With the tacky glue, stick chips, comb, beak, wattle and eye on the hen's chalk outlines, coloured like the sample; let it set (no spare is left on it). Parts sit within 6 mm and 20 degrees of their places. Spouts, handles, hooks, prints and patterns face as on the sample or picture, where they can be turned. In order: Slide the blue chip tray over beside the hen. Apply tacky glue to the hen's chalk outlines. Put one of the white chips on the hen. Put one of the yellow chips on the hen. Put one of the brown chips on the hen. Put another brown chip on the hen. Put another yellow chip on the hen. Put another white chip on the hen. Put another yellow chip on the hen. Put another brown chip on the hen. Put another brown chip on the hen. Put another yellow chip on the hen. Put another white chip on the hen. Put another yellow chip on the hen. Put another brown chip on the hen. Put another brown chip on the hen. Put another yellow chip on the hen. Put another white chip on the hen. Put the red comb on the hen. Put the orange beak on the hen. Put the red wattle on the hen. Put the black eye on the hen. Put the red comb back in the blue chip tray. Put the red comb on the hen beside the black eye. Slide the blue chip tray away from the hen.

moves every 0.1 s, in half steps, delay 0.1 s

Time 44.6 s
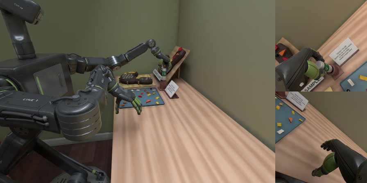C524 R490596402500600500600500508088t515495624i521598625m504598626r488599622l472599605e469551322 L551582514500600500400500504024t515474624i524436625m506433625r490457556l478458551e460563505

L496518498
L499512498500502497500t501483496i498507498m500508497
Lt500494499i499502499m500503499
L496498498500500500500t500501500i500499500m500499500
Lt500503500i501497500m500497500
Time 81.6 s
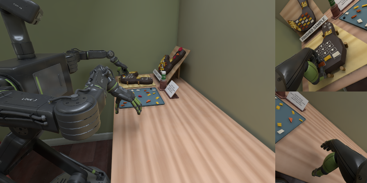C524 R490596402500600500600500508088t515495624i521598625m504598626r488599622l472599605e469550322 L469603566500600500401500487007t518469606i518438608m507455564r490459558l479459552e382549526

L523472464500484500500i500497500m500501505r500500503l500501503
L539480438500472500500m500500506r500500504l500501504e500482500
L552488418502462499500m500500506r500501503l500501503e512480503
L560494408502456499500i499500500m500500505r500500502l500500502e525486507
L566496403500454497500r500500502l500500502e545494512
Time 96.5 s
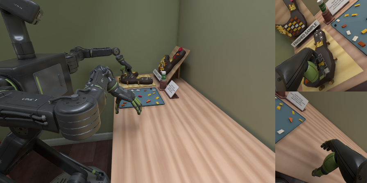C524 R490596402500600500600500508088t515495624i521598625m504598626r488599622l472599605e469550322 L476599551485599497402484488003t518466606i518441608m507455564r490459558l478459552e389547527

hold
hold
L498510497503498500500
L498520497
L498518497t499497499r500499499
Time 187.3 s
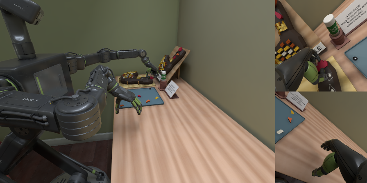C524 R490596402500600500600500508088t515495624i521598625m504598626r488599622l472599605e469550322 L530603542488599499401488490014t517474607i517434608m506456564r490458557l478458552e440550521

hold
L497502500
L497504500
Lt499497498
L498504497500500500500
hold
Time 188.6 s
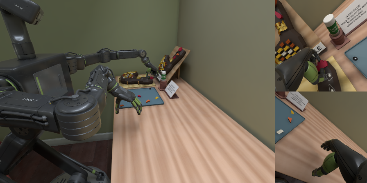C524 R490596402500600500600500508088t515495624i521598625m504598626r488599622l472599605e469550322 L530603542488599499401488490015t517474606i518433608m506456564r490458557l478458552e441551520

hold
L499494498i500499500m500501504r500500502l500501501
L498482497m500500506r500500504l500502505
L496472488499502498500t501495500i501504500m500500509r500502508l501502508
L492474461499510496500t500497499i500503499m500500506r500501506l501501506
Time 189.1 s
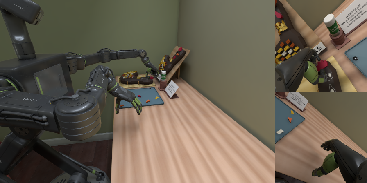C524 R491596402500600500600500508088t515495624i521598625m504598626r488599622l472599605e469550322 L530602542488599499401488490019t517477606i517430608m506456569r490458560l478460555e440550521

L488484432501520494500t500496500i500503500m500500504r500501504
L482494407500526493500t500499499i500501499m500500501
L480500389499532491500t500499500i500501500m500500501
L479504382497534490500t500501500i500502500m499500500
L481504381496534491500i500500501
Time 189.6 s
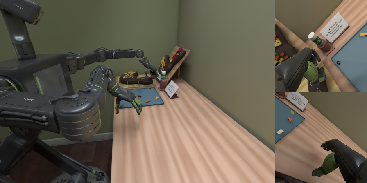C524 R490596402500600500600500508088t515495624i521598625m504598626r488599622l472599605e469550322 L528599523494600501401494509013t517472606i517434607m506456574r490460565l479460559e432550524

L481504381496534491500t500500501
L481504381495534489500t500499500
L479504382493534490500m501500500
L480504384494532492500e510498500
L481504391494530492500
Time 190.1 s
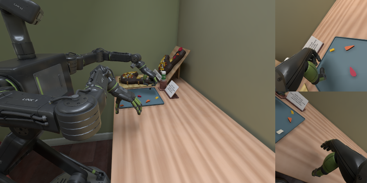C524 R490596402500600500600500508088t515495624i521598625m504598626r488599622l472599605e469550322 L523601491504600499409504540012t517472606i518434608m506456574r490460566l479460559e429550525

L483502401494528492500
L486502419495524493500
L490500438497518495500
L492500459496512498500
L494498475497508500500
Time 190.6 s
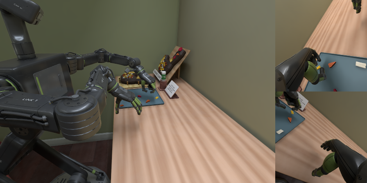C524 R490596402500600500600500508088t515495624i521598625m504598626r488599622l472599605e469550322 L520602465509599493422512561012t517472606i517434608m507456574r490460566l479460559e435551523

L496498488
L497498495
hold
hold
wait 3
L498512501
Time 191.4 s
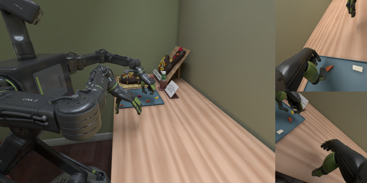C524 R490596402500600500600500508088t515495624i521598625m504598626r488599622l472599605e469550322 L520603463509599492423512563012t517472606i517434608m507456574r490460566l479460559e435552523

L498530501500498500500
L500546503
L500554503502496499500
L498546501
L497530500
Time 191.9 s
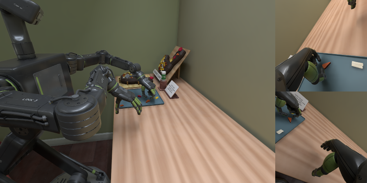C524 R491596402500600500600500508088t515495624i521598625m504598626r488599622l472599605e469550322 L520614464509599493422512561012t517472606i517434608m507456574r490460566l479460559e436554522

L497518500
L497512500
hold
Lt501501502
hold
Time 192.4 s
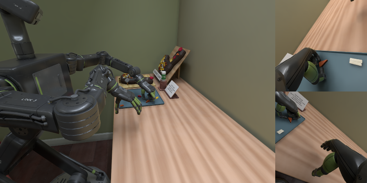C524 R490596402500600500600500508088t515495624i521598625m504598626r488599622l472599605e469550322 L520616464510599493422512561011t517471604i517434608m507456574r490460566l479460559e436555522

Lt501502503
hold
L496504498
L496498498t501497503i501505500
L496496498t501497502
Lt500496501i500505500
Li500505500
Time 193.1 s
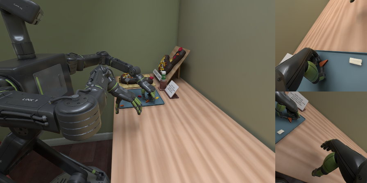C524 R491596402500600500600500508088t515495624i521598625m504598626r488599622l472599605e469550322 L520616464510599493422512561007t517469607i518438608m507456574r490460566l479460559e436555522

Lt500501499i500502498
Lt501499498i501504497m500500497r500500498l500500498
L497498500r500500497
L497486502t501496499i501504499m500500497l500500497
L497474507500498500500m500500497r500500497
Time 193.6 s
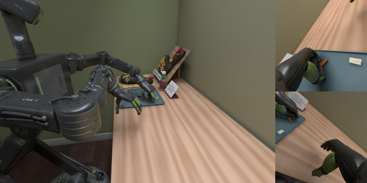C524 R491596402500600500600500508088t515495624i521598625m504598626r488599622l472599605e469550322 L520615464509599493422512561006t518469606i518439607m507456571r490460563l479460557e435554523

L499472526500490500500m500500497r500500497l501500498
L498476553500484500500m500500497l501499498
L499476582500476500500m500500497r500500497l500499498
L498474600500468500500
L499472609502466499500m500500497r499499498l500500498
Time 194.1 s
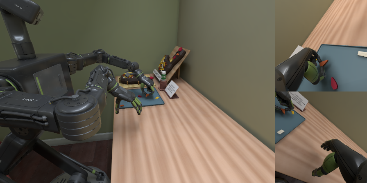C524 R490596402500600500600500508088t515495624i521598625m504598626r488599622l472599605e469550322 L520609482511599494412512546006t518468606i518439608m507456566r491460559l479459554e426551526

L499472612502466499500
L498472610500466500500
L499472612500464500500
L500472610502464499500m500499500r500498499l500499499
L499472609502466499500
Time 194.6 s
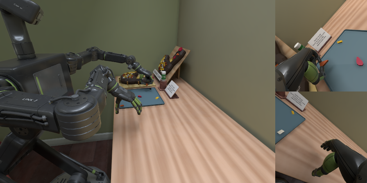C524 R490596402500600500600500508088t515495624i521598625m504598626r488599622l472599605e469550322 L520601513512599498402513515006t518468606i518439608m507456564r490459558l478459553e417547528

L498476600503470500500
L498480590503472500500
L499490574500476500500
L499498557500482500500
L498502536502488499500
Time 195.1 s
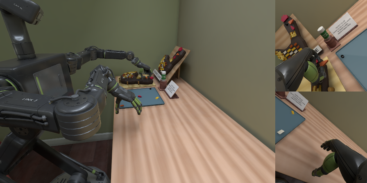C524 R490596402500600500600500508088t515495624i521598625m504598626r488599622l472599605e469550322 L520598536512599501401512491006t518468606i518439608m507455564r490457557l478459552e415547528

L498504518502492499500
L497502507
hold
hold
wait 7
L497506502500502500500
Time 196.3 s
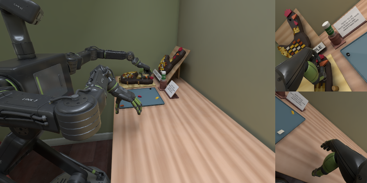C524 R490596402500600500600500508088t515495624i521598625m504598626r488599622l472599605e469550322 L520599539512599502402512487006t518468606i518439608m507455564r490457557l478459552e416547528

L496514505500504500500
L498514504
L498510501
L499508498
L498506497
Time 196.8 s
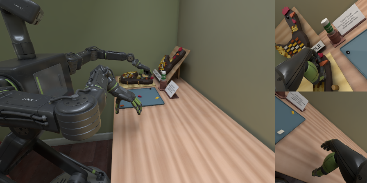C524 R490596402500600500600500508088t515495624i521598625m504598626r488599622l472599605e469550322 L520603540512599501401512489006t518468607i518439608m507455564r490457557l478459552e416547528

hold
hold
hold
hold
hold
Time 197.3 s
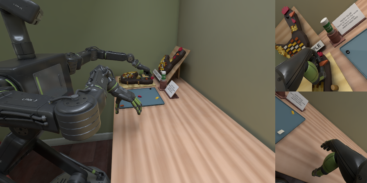C524 R490596402500600500600500508088t515495624i521598625m504598626r488599622l472599605e469550322 L520603540513599501401513489006t518468606i518439608m507455564r490457557l478459552e416547528

L498498497t499498499i500503499
Lt500499500i500501500
Lt500501500i500499500
Lt500503500i500497500
hold
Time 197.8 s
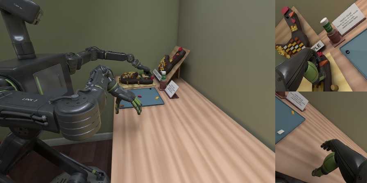C524 R490596402500600500600500508088t515495624i521598625m504598626r488599622l472599605e469550322 L520603540512599501401512489008t517469606i518438608m507455564r490457557l478459552e416547528

hold
L496496498
L497482495t501501501
L495470486500496500500t501502501
L488474459500484500500t500501500i499499499m500501504r500500502l500501502
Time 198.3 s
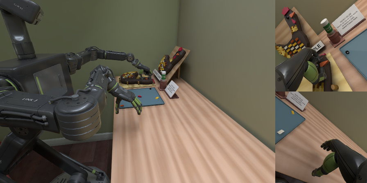C524 R491596402500600500600500508088t515495624i521598625m504598626r488599622l472599605e469550322 L519601539512599501401512489010t518471606i518436608m507455564r490457557l478459552e416547528

L480486428500474500500m500500506r500500504l500500503
L476496404502468499500i500499500m500501507l501502505
L473500397502462499500m499500506r500500504l500500503
L471502388499458498500r500503504
L471504378499454498500r500502504l500500502
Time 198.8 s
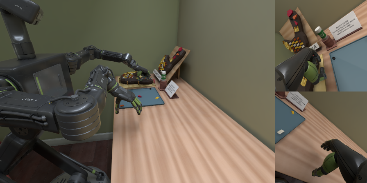C524 R490596402500600500600500508088t515495624i521598625m504598626r488599622l472599605e469550322 L513600514511599505410512458011t518471606i518434608m506456573r490458563l478460557e414546528

L469504377500452497500m500500501
L469504382502454499500r500500502
L474504398500462500500
L479502416498470501500l501500501e581526469
L484502440498478501500
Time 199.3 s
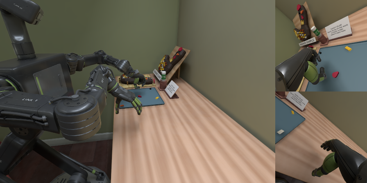C524 R491596402500600500600500508088t515495624i521598625m504598626r488599622l472599605e469550322 L506602486509599509432513427011t518471606i518434608m506456574r490460566l478460559e436555522

L489500461501486502500l500501501
L492500479501492502500l500501501
hold
hold
hold
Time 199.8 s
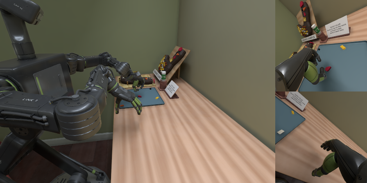C524 R490596402500600500600500508088t515495624i521598625m504598626r488599622l472599605e469550322 L504603480508599510438513423011t518471606i518434608m506456574r490460566l479461560e442557519

hold
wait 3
L497514500
L493532500500498500500
L491546501499496498500
L493552500497496500500
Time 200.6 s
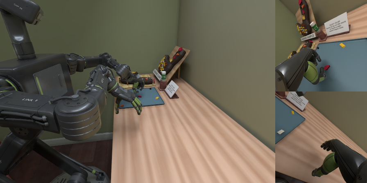C524 R490596402500600500600500508088t515495624i521598625m504598626r488599622l472599605e469550322 L503609481508599510439512422011t518471606i518434608m506456574r490460566l479461560e442559519

L494544499
L496530498
L497518500
L497510500
L497506500t500500501
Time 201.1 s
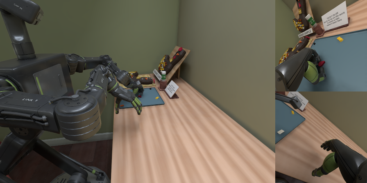C524 R490596402500600500600500508088t515495624i521598625m504598626r488599622l472599605e469550322 L503617481508599509440512421011t517471605i518434608m506456574r490460566l479461560e442561519

hold
hold
L498500501t500501503
L498494501t500497502i500505500
Lt500496501
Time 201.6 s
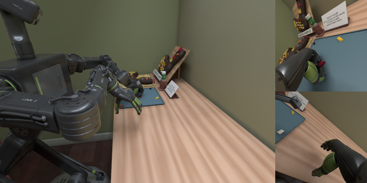C524 R490596402500600500600500508088t515495624i521598625m504598626r488599622l472599605e469550323 L503617481507599509440511421010t517470606i518435608m506456574r490460566l479461560e441561519

Li500505500
Lt500497500i500505500
Lt500502500i500501499
Lt501500499i501503498m500500498r500500498l500500498
L499496498t501499498i501503497m500500497r500500497l501500497
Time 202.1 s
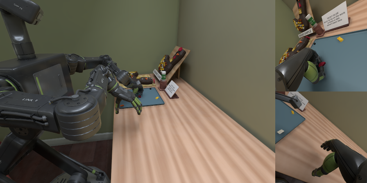C524 R490596402500600500600500508088t515495624i521598625m504598626r488599622l472599605e469550322 L503616481507599509440512421006t517469606i518440608m506456574r490460566l478461559e441561519

L498484501t501496498i501504498m500500497
L500470510502496499500m500500497r500500497l501499497
L505464538502484499500t500497499m500500497r500500497
L510466572500472500500m500500497l500500498
L514462598500462500500i500504499m500500497r500500497l500500498
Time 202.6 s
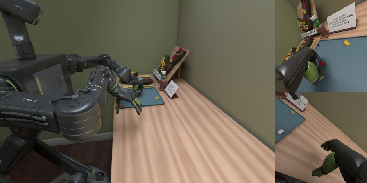C524 R490596402500600500600500508088t515495624i521598625m504598626r488599622l472599605e469550322 L504610490506599510449512415004t518467606i519440607m506456569r490460561l479460555e439558521

L516458614500454500500m500500497l500500498
L516456622503452500500e487476509
L516458619503454500500m500499498r500499498l500499499
L516462614502456499500
L514472608502458499500
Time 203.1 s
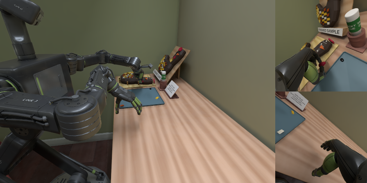C524 R490596402500600500600500508088t515495624i521598625m504598626r488599622l472599605e469551322 L509600522501599511489511401005t518467606i518440608m506456565r490459558l478460553e436553523

L511486591503464500500r499499499l500499499
L509496570503472500500
L505504545502482499500
L502506523503490498500
L499504508
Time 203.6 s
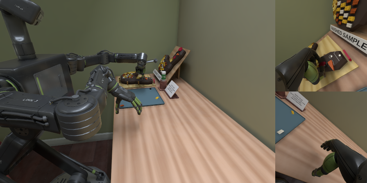C524 R491596402500600500600500508088t515495624i521598625m504598626r488599622l472599605e469551322 L511600539498599511512511401005t518467606i518440608m506455565r490459557l478459552e439554521

L498500501
hold
hold
L498496497500500500500
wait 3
L495506496500498500500
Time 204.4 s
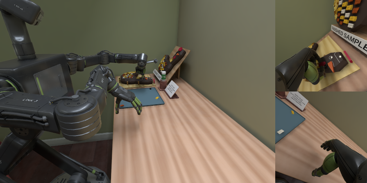C524 R490596402500600500600500508088t515495624i521598625m504598626r488599622l472599605e469551322 L511600540499599512513512402005t518467606i518440608m506455565r490459557l478459552e439554521

L491514494500496500500
L492514496
L494510499
L497504500
hold
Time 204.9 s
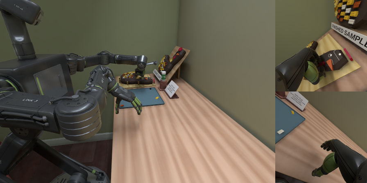C524 R490596402500600500600500508088t515495624i521598625m504598626r488599622l472599605e469551322 L510603539498599512515512402005t518467606i518440608m506455565r490459557l478459552e439555521

hold
L498500497
L498502497
L499502498
hold
hold
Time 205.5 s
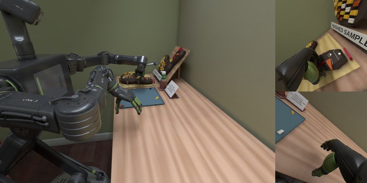C524 R490596402500600500600500508088t515495624i521598625m504598626r488599622l472599605e469551322 L510604539498599512515512402005t518467606i518440608m506455565r490459557l478459552e439555521

hold
hold
L497500500
L497504500
hold
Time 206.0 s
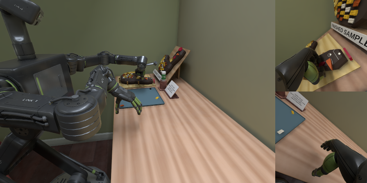C524 R490596402500600500600500508088t515495624i521598625m504598626r488599622l472599605e469551322 L510604539498599512515512402005t518467606i518440608m506455565r490459557l478459552e439555521

hold
L498500497
hold
hold
L499502498
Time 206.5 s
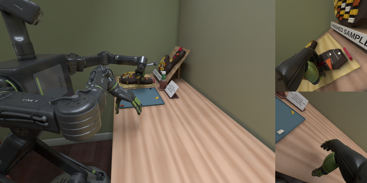C524 R490596402500600500600500508088t515495624i521598625m504598626r488599622l472599605e469551322 L510605539498599512515512402004t518467606i518440608m506455565r490459557l478459552e439556521

L499504498
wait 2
L494500502t499498499r500499500
L491496504
L491498504
Lt499499499i500503499
Lt500499500i500501500
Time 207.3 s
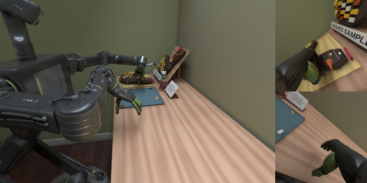C524 R491596402500600500600500508088t515495624i521598625m504598626r488599622l472599605e469551322 L509605540498599512514512402004t517467606i518440608m506455565r490458557l478459552e438555521

Lt500501500i500499500
Lt500503500i499497500
Li500498500
hold
L497496500i500499500
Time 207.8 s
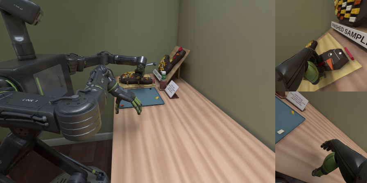C524 R490596402500600500600500508088t515495624i521598625m504598626r488599622l472599605e469551322 L509605540498599512514512402008t517469606i518438607m506455565r490458557l478459552e438555521

L499484498
L501470494500506500500i499498500
L507470485500520500500m500501503r500501502l500501502
L511476475500536500500i500499500m500501505r500501505l500501504
L518486463500554500500m500500506r500501504
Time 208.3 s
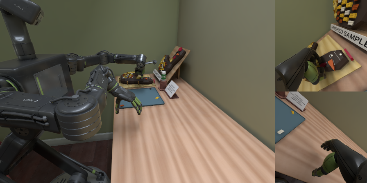C524 R490596402500600500600500508088t515495624i521598625m504598626r488599622l472599605e469551322 L510600538499599512504512401009t517470606i518436607m506456566r490458558l478459553e436554522

L522494455499566498500m500500506l500500503
L524500451497572500500t500500501r500500502
L525502453498574501500r500500502l500500502
L527504451498574501500m500500502r500500502
L524506451498574501500r500500502l501500501
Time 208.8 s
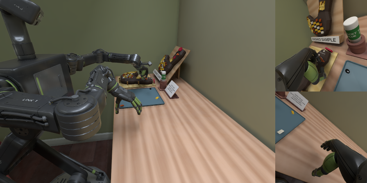C524 R490596402500600500600500508088t515495624i521598625m504598626r488599622l472599605e469551322 L517600527507599510444512418009t517470606i518436607m506456573r490459563l478460557e427551526

L523508454499572498500r500500502l501500501
L525508455499568498500
L520506463497558500500r500501501l500501501
L515504470497546500500r500501501
L509502479499532498500
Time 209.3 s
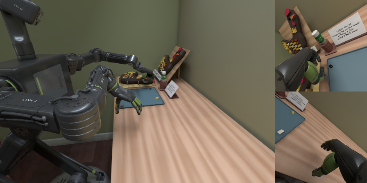C524 R490596402500600500600500508088t515495624i521598625m504598626r488599622l472599605e469551322 L524602516511599505408512462009t518470607i518436607m506456574r490459565l478460559e423550527

L505500487500520500500l501501501
L503498493500510500500
hold
hold
hold
